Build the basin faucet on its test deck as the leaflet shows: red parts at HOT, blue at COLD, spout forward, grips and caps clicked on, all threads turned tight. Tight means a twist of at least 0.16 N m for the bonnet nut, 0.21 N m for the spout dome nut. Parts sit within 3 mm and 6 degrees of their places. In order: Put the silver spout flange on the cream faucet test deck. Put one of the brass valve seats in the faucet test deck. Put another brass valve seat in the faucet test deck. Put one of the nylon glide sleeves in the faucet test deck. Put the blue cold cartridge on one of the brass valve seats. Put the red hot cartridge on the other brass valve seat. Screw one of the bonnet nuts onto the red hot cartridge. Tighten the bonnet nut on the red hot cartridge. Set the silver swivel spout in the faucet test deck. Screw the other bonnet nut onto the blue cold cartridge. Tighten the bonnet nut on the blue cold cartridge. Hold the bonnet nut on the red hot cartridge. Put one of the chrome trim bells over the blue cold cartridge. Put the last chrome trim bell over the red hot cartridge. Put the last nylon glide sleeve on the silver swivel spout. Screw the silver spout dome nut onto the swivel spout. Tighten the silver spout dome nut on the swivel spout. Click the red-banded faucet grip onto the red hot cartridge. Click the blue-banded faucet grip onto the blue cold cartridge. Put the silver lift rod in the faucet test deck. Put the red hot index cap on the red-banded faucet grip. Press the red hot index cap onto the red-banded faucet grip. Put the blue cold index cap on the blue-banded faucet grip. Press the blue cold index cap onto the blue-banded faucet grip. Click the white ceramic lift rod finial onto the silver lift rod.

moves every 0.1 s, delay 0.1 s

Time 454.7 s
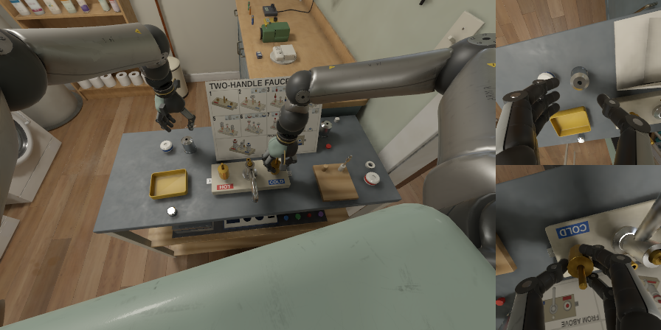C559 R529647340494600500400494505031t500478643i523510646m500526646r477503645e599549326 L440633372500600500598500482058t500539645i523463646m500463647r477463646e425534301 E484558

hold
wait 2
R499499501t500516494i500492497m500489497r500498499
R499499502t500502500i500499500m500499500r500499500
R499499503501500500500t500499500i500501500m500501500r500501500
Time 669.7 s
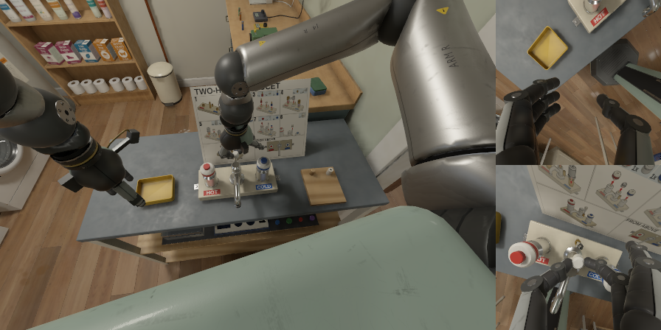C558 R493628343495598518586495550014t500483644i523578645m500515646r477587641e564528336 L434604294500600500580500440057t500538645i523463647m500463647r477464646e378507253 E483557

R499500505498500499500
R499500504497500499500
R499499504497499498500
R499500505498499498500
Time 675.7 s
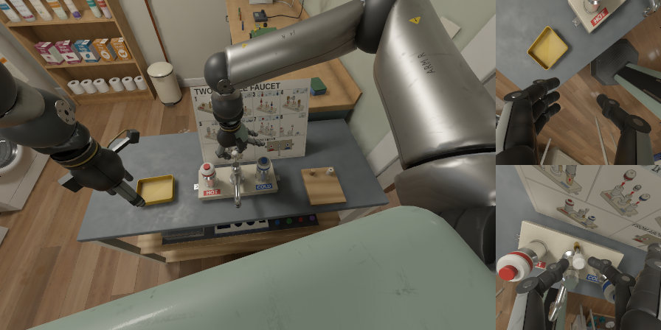C558 R491633346501600510586494551028t500476645i523600631m500522647r477599632e557532336 L434604294500600500580500440057t500538645i523463647m500463647r477464646e378507252 E483557

R501498499i500502499r500504496
R501491499r500504496
R503484499e502486497
R513479499499500500500e509476494
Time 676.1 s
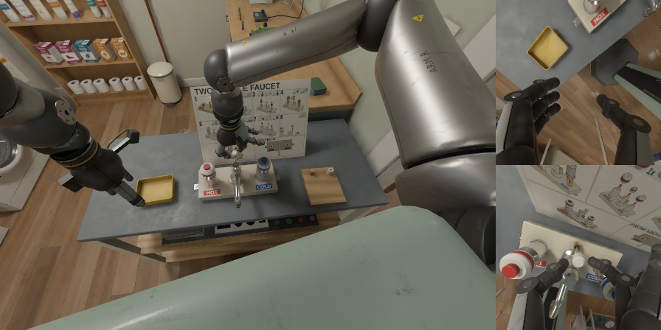C558 R491631346501600510586494551029t500476645i523603629m500522647r477598633e558531336 L434604294500600500580500440057t500538645i523463647m500463647r477464646e378507252 E483557

R525477498t500498500m500502500e523477493
R538476496498500500500t500495500m500505500r500504496
R548477496498500500500t500492500m500509500
R551478497498500501500t500489500m500511500
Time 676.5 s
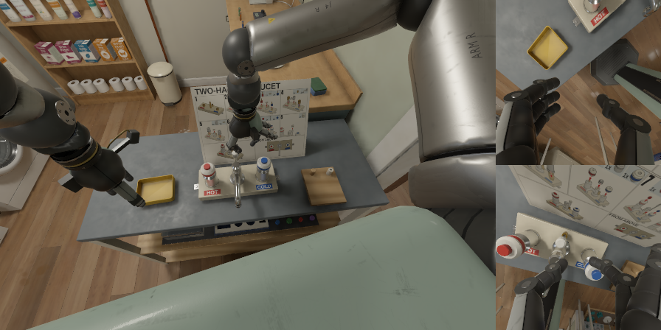C558 R504621345501600508586495551034t500473645i523603629m500525647r477598633e568522333 L434604294500600500580500440057t500538645i523463647m500463647r477464646e378507253 E483557

R553479496497500500500t500488500m500512500e548483480
R552479496m500508500r500504496e546482476
R550479496498500500500e545492476
R546481496497500500500e541500478
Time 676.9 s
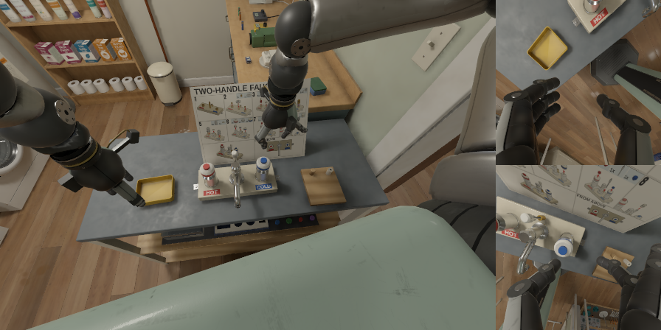C558 R526612344500600505586497551057t500462645i523603629m500537647r477598633e590516325 L434603294500600500580500440057t500538645i523463647m500463647r477464646e377507252 E483557

R541484497e533502480
R534486497498500500500r500504496e527500481
R528488497498500499500e519497484
R520491498498500499500e511496489
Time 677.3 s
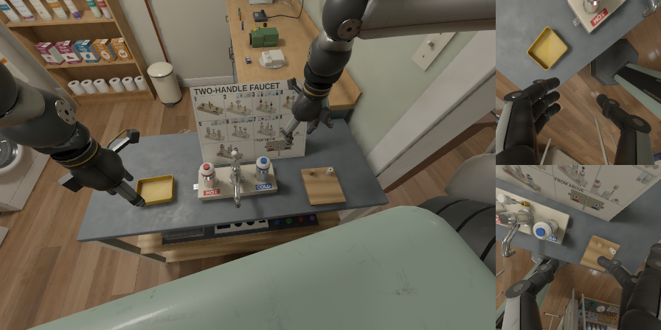C558 R542605343499600502586499552059t500461645i523603629m500538647r477598634e607516315 L434604294500600500580500440057t500538645i523463647m500463647r477464646e377507253 E483557

R513494498498500500500e506496492
R507496499
Rr500504496
hold
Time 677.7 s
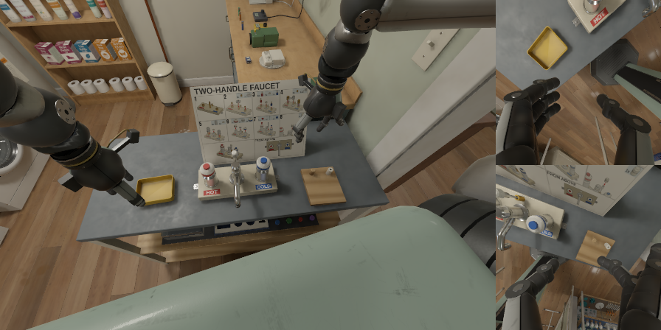C558 R547603343499600500586500552059t500461645i523603629m500538647r477597634e612515310 L434603294500600500580500440057t500538645i523463647m500463647r477464646e377507253 E483557

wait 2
Rr500504497
R499499498
hold
Rr500504496
